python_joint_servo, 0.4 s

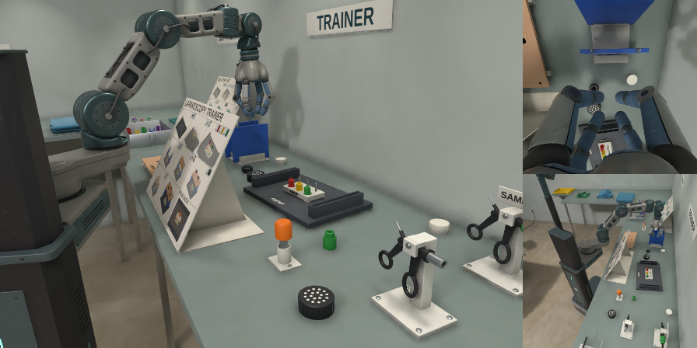R joints 39 18 34 61 -1 82 60, 453 -506 198, 3 -4 -100, -44 -90 2, 34, tips 0 -27 158, 26 0 158, 0 26 158, -27 0 158. Torso joints 591. Base. Camera -832 -447 390, 95 -5 -30, -7 -100 -5
arm.servo_j([0.683, 0.312, 0.602, 1.057, -0.019, 1.431, 1.049])
arm.gripper.move(0.034)
arm.move_thumb(0.000, -0.027, 0.158)
arm.move_index(0.026, 0.000, 0.158)
arm.move_middle(0.000, 0.026, 0.158)
arm.move_ring(-0.027, 0.000, 0.158)
torso.move(0.591)
base.move(0.000, 0.000, 0.000)

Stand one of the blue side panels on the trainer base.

arm.servo_j([0.684, 0.315, 0.598, 1.061, -0.029, 1.429, 1.054])
arm.move_thumb(0.000, -0.026, 0.157)
arm.move_middle(0.000, 0.027, 0.158)
arm.move_ring(-0.026, 0.000, 0.158)
base.move(0.055, 0.001, 0.021)
